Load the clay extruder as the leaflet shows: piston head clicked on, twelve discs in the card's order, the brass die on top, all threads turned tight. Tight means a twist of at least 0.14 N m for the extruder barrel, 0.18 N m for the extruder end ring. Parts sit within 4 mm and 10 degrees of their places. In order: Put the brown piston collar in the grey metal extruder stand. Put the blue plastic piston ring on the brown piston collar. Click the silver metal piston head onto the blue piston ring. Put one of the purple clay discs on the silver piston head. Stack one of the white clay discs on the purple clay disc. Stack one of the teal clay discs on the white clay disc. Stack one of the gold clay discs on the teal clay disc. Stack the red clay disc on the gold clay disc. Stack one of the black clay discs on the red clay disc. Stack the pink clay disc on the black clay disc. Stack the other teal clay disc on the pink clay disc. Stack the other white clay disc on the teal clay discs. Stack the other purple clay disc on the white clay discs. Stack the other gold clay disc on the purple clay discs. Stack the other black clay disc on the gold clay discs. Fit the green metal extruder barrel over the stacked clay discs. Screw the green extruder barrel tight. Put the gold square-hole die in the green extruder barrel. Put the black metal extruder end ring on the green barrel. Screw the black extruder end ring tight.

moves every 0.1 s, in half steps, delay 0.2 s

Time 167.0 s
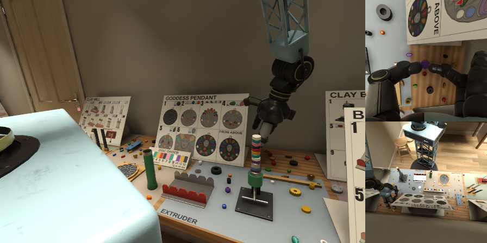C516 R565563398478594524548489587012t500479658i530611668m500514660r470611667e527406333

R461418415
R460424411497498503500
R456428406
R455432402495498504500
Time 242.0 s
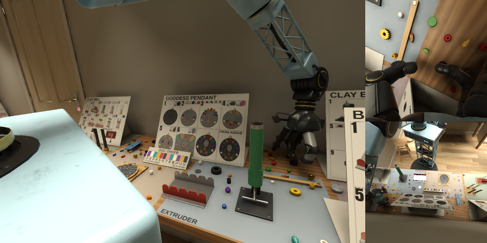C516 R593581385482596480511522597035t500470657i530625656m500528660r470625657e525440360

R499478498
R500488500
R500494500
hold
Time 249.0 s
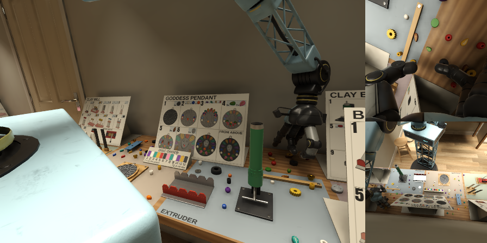C516 R594577384482596480511522597035t500470657i530625656m500528660r470624657e525437359

R479468525505478496500t500501500i500500501m500499500r500501500
R467472538506466495500m500499500r500501500
R463478552508454494500t500502500i500498502m500498500r500496503
R465488555509446492500t500499500i500500499m500500501r500499500e458470509
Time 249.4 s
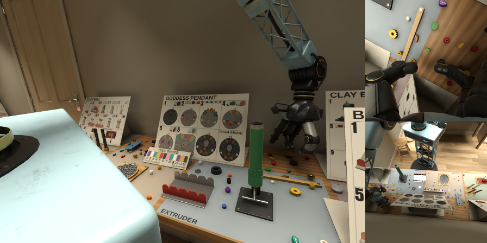C516 R591572387485597481501519598033t500471657i530624657m500527660r470624657e520431359

R475498557513440494500t500501500i500499501m500497500r500499501e470476504
R485504551515438496500i500503497m500500501r500503497
R500508547516436497500
R513512541516438497500i500503497m500501500r500504496
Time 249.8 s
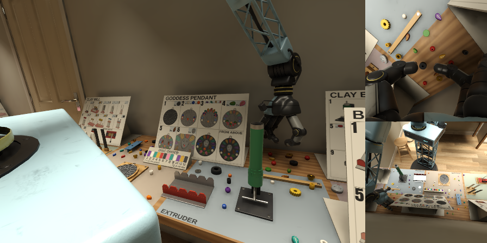C516 R585570397495599484468514594032t500471658i530621660m500526660r470619662e515426360

R529518538516438500500i500503497
R542522532515438503500i500504497
R553524523515440503500
R558526520514446504500i500502498
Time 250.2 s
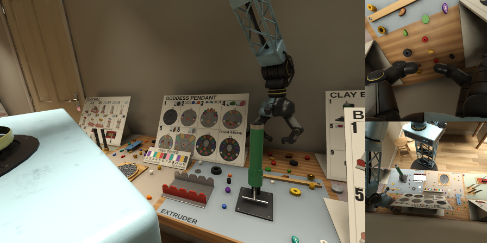C516 R588573408501600495426504567031t500471658i530622660m500526660r470624658e523427355

R556528514512454505500e567546471
R552530509509464505500e558548475
R538528505507476502500
R525524502506484501500
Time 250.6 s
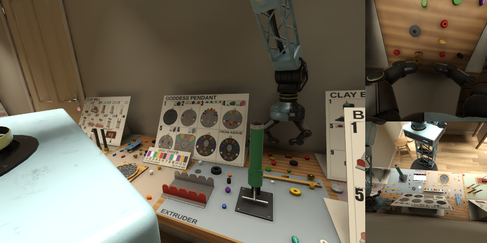C516 R599579412498600504406497535031t500471658i530625657m500526660r470624657e537436349

R511514504
R503506500
hold
hold
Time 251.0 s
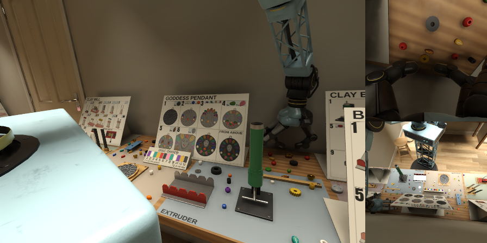C516 R604583413496600506403495525031t500471658i530625657m500526660r470624657e541441347

hold
R500504500
R500508500
R500512500
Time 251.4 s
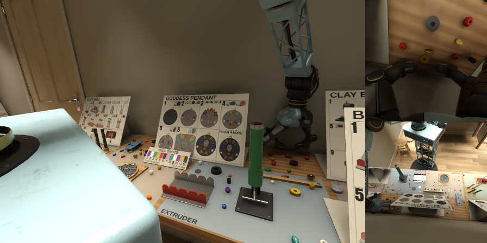C516 R604583413497600506403495525031t500471658i530625657m500526660r470624657e541440347

R498512501
R498512501
R500512500
R500512500
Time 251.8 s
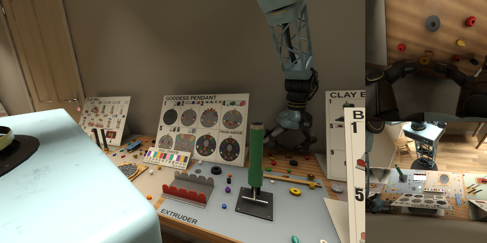C516 R604586413496600506403495525031t500471658i530625657m500526660r470624657e541442347

R500510500
R500512500
R500512500
R500512500
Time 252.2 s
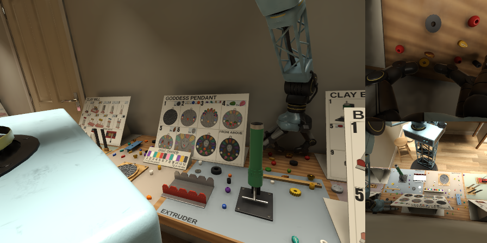C516 R604588413497600506403495525031t500471658i530625657m500526660r470624657e542444348

R500508500
hold
R502502499
R500502500
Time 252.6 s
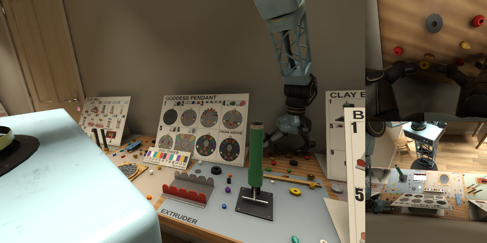C516 R604590413497600506403495525031t500471658i530625657m500526660r470624657e542446348

R500504500
R500504500
hold
hold
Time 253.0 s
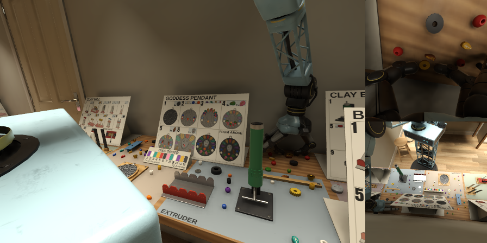C516 R604591413497600506403495525031t500471658i530625657m500526660r470624657e542446348

Rt500501500m500499500
Rt500505500m500495500
hold
Rm500495500
Rt500503500m500495500
Rm500495500
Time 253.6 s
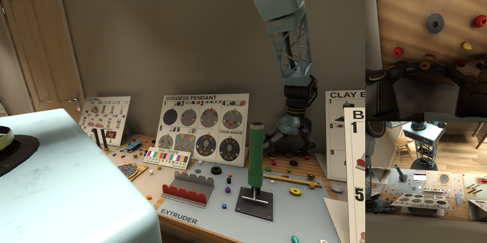C516 R604591413497600506403495525023t500475657i530625657m500522660r470624657e542446348

Rt500503500m500495500
Rt500504500m500495500
Rt500501500m500498500
Ri500498502m500497498r500498502
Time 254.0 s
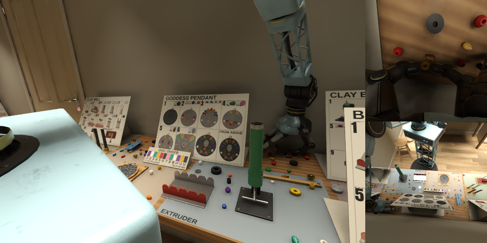C516 R604591413497600506403495525016t500478658i530625657m500517661r470624657e542446348

Ri500494505r500495505
Rt500501499i500493506r500493506
Ri500494505r500493506
Ri500494505r500496503
Rr500496503
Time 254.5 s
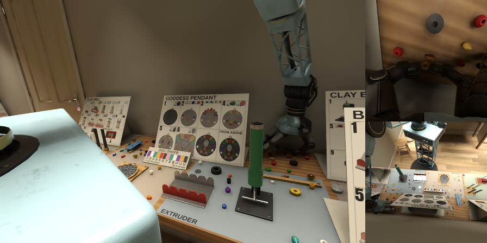C516 R604591413497600506403495525016t500477658i530619662m500516660r470619662e542446348

R500498500
R499488498i500499500r500497502
R499470498
R500444500
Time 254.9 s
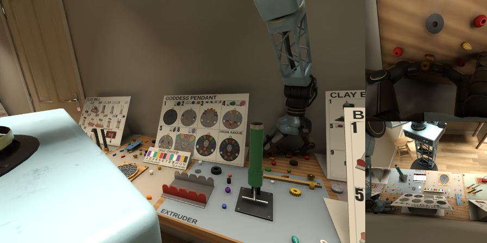C516 R604591413497600506403495525016t500477658i530615665m500516660r470615665e542446348

R500422500i500497502r500497501
R500404500e480440488
R500392500498502501500e476436486
R500384503e473436483
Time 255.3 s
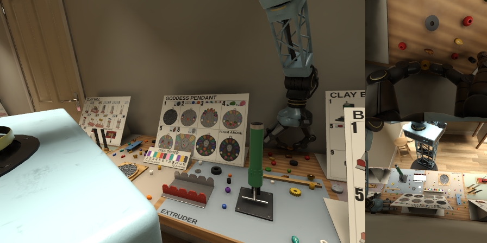C516 R604578413497600507403495525016t500477658i530613666m500516660r470611667e539435345

R498384501498504501500e473438481
R496384501e471438480
R493382501500504503500e471440480
R495382497500506503500
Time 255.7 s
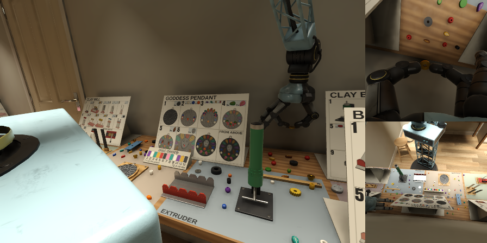C516 R604557413497600506404495527016t500477658i530611668m500516660r470610667e535425343

R497386490500510500500
R489396478500516500500
R479410465498522501500
R459432448498534501500
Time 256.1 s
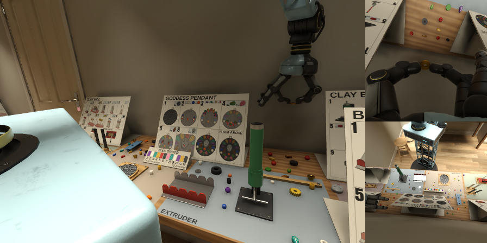C516 R603533413497600507405495531016t500477658i530611668m500516660r470610667e528412337

R437452433498546501500
R417470418498558501500e414416462
R410484411498566501500
R409500409498570501500
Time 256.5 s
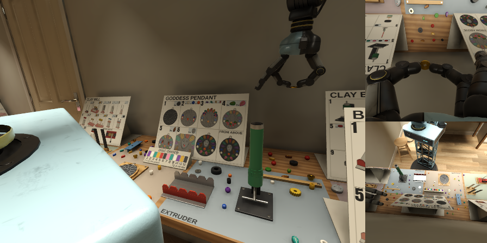C516 R595518402499600507415495553016t500477658i530611668m500516660r470610667e518396329

R412506409498570501500
R413510408498570501500
R413514411498570501500
R413516411498568501500e428464469
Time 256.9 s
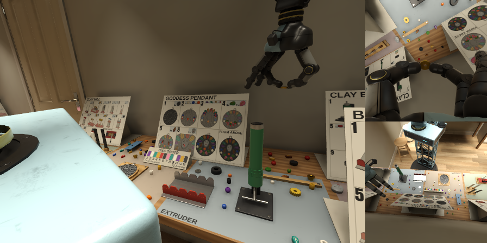C516 R576517384502600507451495587016t500477658i530611668m500516660r470610667e499381321

R414516413497568503500
R417516416497566503500
R426518421498562501500
R437518433498552501500
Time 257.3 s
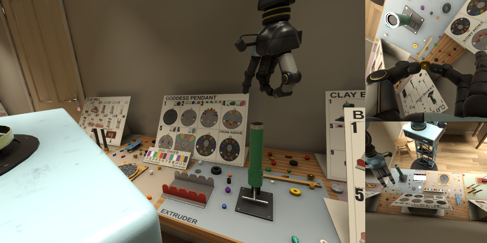C516 R556520363505600505505495600016t500477658i530611668m500516660r470610667e481371311

R448518447496542501500
R465518464496528501500
R479518478498516501500
R491512489
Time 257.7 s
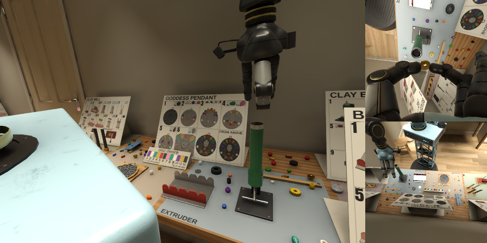C516 R543524349507600502540495591016t500477658i530611668m500516660r470610667e475368306

R496506495498502501500
hold
hold
hold
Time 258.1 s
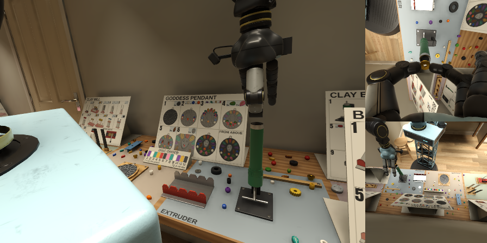C516 R541526347506600501545496589016t500477658i530611668m500516660r470610667e475368307

R500504500
R500508500
R500512500
R500512500
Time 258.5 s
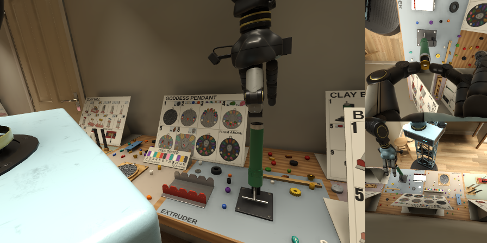C516 R541527347506600501545496589016t500477658i530611668m500516660r470610667e475368307

R498512501t500502499m500497500
R500512500502500499500
R500512500
R500510500
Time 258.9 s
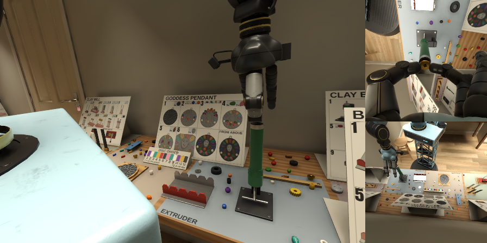C516 R541529347506600501545497589016t500477658i530611668m500516660r470610667e476369309

R500506500
R500504500
hold
R500502500t500503499m500496498
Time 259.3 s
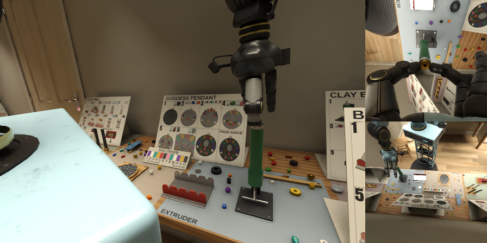C516 R541531348507600501545496589015t500477658i530611668m500516661r470610667e477370310

R500504500
hold
R500500500
hold
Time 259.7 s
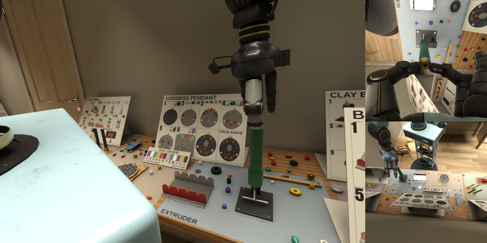C516 R541532347507600502545496589015t500478658i530611668m500516661r470610667e478370310

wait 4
R502500499
hold
R502500499
hold
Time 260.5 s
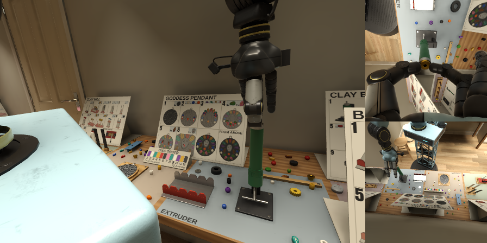C516 R541532347507600502545496589015t500478658i530611668m500516661r470610667e478370310

hold
Rt500501500m500498499
Rt500500499m500499500
Rt500499500m500501500
hold
Rt500498500m500502500
Rt500498500m500502500
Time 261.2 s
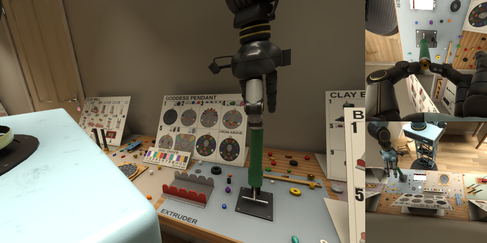C516 R542532347507600502545496589016t500477658i530611668m500517661r470610667e478370310

Rt500495500i500501499m500506500r500501499
Rt500492500i500507495m500510499r500508495
Ri500510492r500511493
Rt500497500i500510492r500511493
Ri500508494r500506495
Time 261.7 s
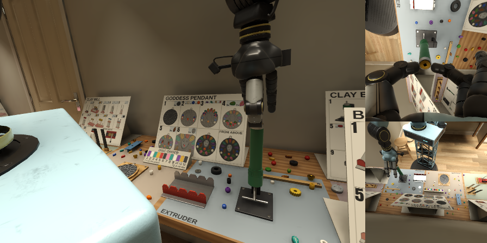C516 R542532347507600502545496589026t500473658i530612666m500522661r470612666e478370310

Rr500503497
Ri500502498r500503497
hold
Ri500501499
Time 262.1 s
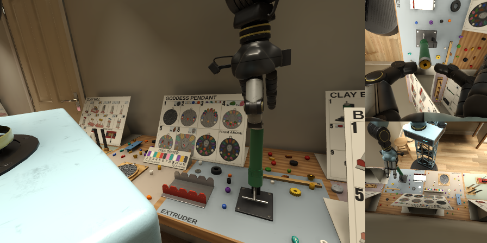C516 R542532347507600502545496589034t500470657i530625657m500527660r470620661e478370310

Ri500503497r500505496
Ri500503497
Rt500497500i500504496m500504500r500503497
R500498497t500493500i500503497m500507500
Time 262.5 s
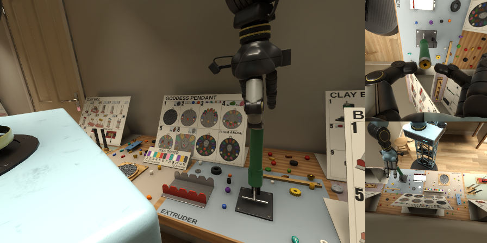C516 R542532347507600502545496589034t500470658i530621660m500528660r470623658e478370310

Rt500493501i500503497m500507501
Rt500495501
R500492503i500503497
R498478504500504500500i500503497
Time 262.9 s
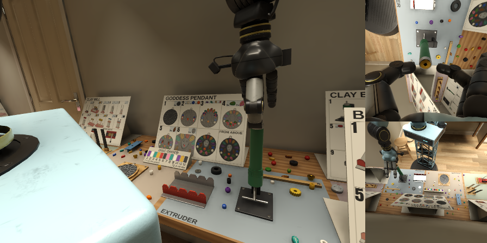C516 R542532347507600502545496589045t500465658i530620662m500533660r470625657e478370310

R495472509500512500500i500506494
R493476519500522500500
R488496533500536503500
R485516544500548503500
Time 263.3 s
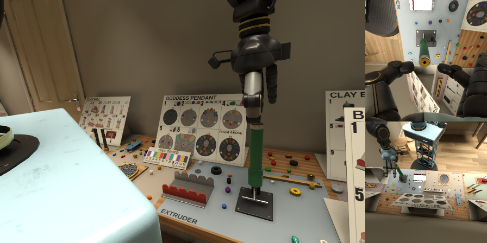C516 R541527348507600501550495587049t500463658i530618663m500535661r470625657e474368308

R481538552501558502500
R479552556501564502500
R478564558501566502500
R479572559503566500500e487552597
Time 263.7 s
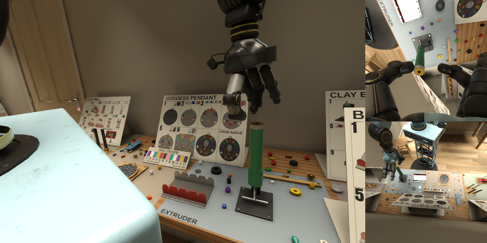C516 R538530356506600500574496567049t500463659i530619662m500535661r470625656e473371317

R476578559503566500500
R476580559503566500500
R478584558503568500500
R479586556504568499500
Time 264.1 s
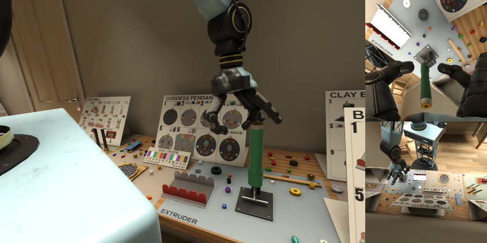C516 R533545369504600497597496525049t500463659i530619662m500535661r470625656e470383337

R478586555504564499500
R478584552504560499500
R481578547504552499500e487570563
R484568540504544499500
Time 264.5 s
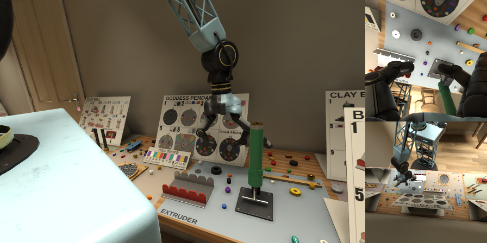C516 R528565382503600497596496471049t500463659i530619662m500535661r470625656e467402359

R489554530504534499500
R493540519503524500500
R496526511502512499500
R498510504502504499500
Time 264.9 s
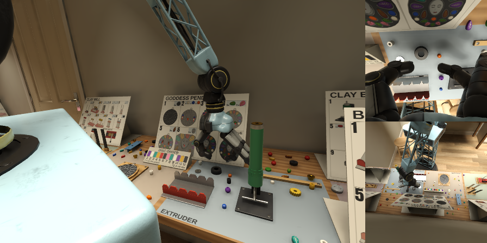C516 R525578389503600497584496445049t500463659i530619662m500535661r470625656e465411367

hold
hold
R500500500
R498502501
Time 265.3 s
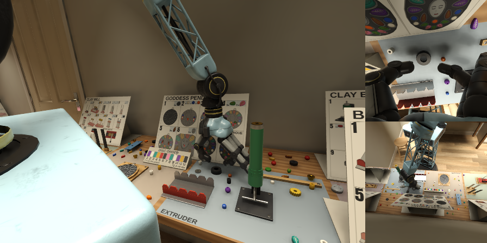C516 R525581390503600498580496440049t500463659i530619662m500535661r470625656e465414369

R498506501
R497510500
R497512500
R497512500
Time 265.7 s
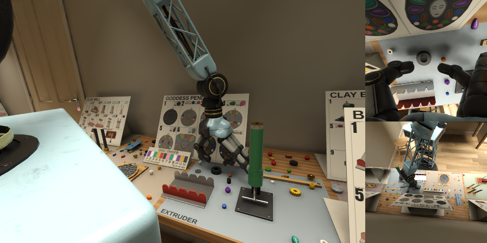C516 R524582390503600498580496440049t500463659i530619662m500535661r470625656e465414369

R498510501
R500510500
R500510500
R502512499
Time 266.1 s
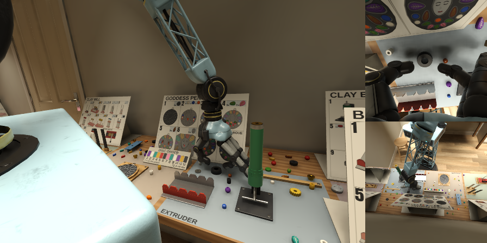C516 R524584390503600498580496441049t500463659i530619662m500535661r470625656e466416370

R500512500
R499512498
R499512498
R500510500
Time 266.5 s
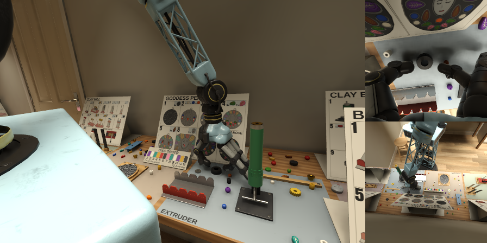C516 R524587391503600498580496440049t500463659i530619662m500535661r470625656e467418371

hold
hold
hold
Rt500503499m500497499
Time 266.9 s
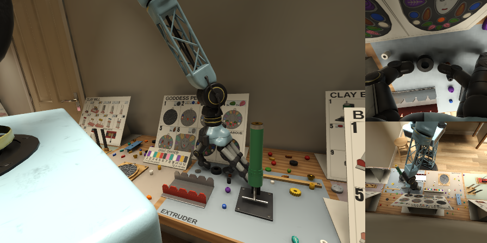C516 R524589391503600498580496441049t500463659i530619662m500535661r470625656e468419372

Rt500505499m500495499
hold
Rt500503500m500495500
Rt500504500m500495500
Rt500506500m500495500
